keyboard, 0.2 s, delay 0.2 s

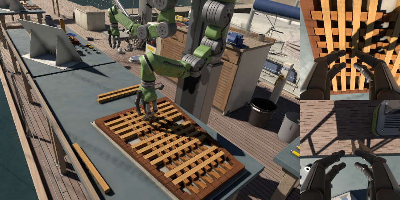R -242 547 1665, 0 100 0, 58 0 -81, 23, tips 18 -19 146, 18 19 146, -18 19 146, -18 -19 146. L 21 575 807, 0 100 0, 59 0 -81, 19, tips 18 18 146, 18 -18 146, -18 -18 146, -18 18 146. Base. Camera 633, 4 52 85, 100 -7 0

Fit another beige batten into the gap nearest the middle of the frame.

R> x1 L> a14 r4 w41 z3 index 0 -1 1
